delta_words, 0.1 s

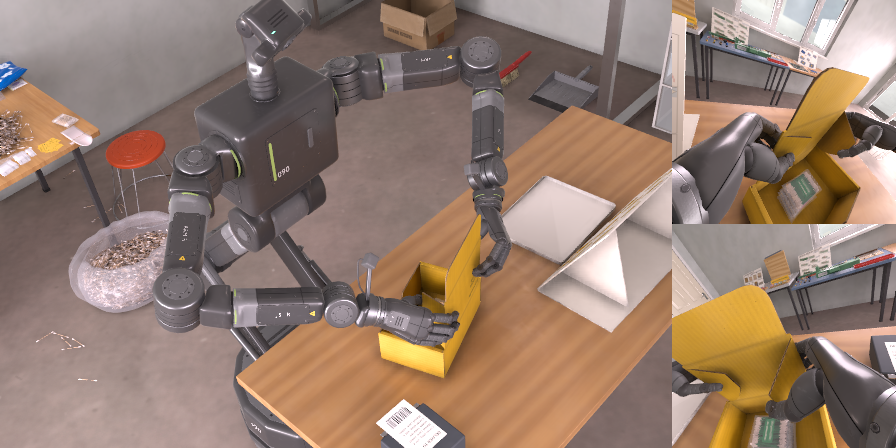R 74 1220 1080, 60 53 60, 71 0 -71, 58, tips 16 8 124, 21 79 125, 4 82 125, -13 83 122, -28 83 109. L 152 1220 1193, -63 53 -57, -67 0 74, 3, tips 20 -42 121, 22 -62 125, 4 -59 124, -12 -56 120, -28 -58 109. Base. Camera 1381, -8 66 74, 99 11 0

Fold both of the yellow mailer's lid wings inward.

R down 1 away 6 ccw 1 close 20t503546488i500479496m500490498r501493499l501496501 L left 1 tipaway 0 close 3t500469481i498524490m500507497r500502500l500500500 B500500500
